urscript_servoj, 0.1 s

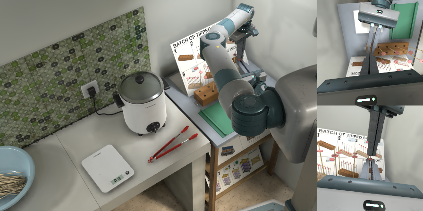R joints 7 -3 -23 91 112 25 66, 725 -65 165, 100 2 -1, 2 -100 0, 7. L joints 82 -3 -93 51 -95 83 -105, 723 -64 206, 1 0 -100, -36 93 0, 2. Torso joints 814. Base. Camera -636 684 1518, 66 -15 -74, -30 -95 -8
servoj([0.1282, -0.0504, -0.4102, 1.5926, 1.9607, 0.4277, 1.1564]) # right
rq_move(240) # right
servoj([1.4351, -0.0476, -1.6207, 0.8835, -1.6614, 1.4436, -1.8304]) # left
rq_move(251) # left
set_torso([0.814])
set_base([0.000, 0.000, 0.0000])

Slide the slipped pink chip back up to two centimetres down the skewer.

servoj([0.1298, -0.0474, -0.4135, 1.6057, 1.9707, 0.4318, 1.1457]) # right
rq_move(238) # right
servoj([1.4281, -0.0480, -1.6231, 0.8808, -1.6629, 1.4386, -1.8320]) # left
rq_move(255) # left
set_base([0.000, 0.000, -0.0003])
